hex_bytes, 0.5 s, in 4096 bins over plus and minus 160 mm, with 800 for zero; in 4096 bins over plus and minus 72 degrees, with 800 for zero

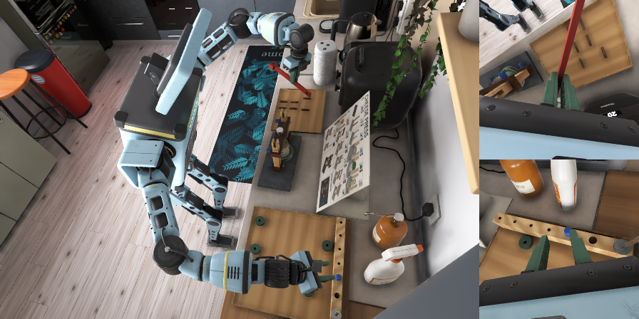R 108 1010 252, 73 66 16, 22 -1 -97, 34. L 86 897 1029, -17 99 -3, 81 16 56, 7. Base. Camera 2028, -14 81 57, 99 17 0

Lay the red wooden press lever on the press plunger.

7D48BC8458018147FFB1082C6D077688988BAF8FFF800800800
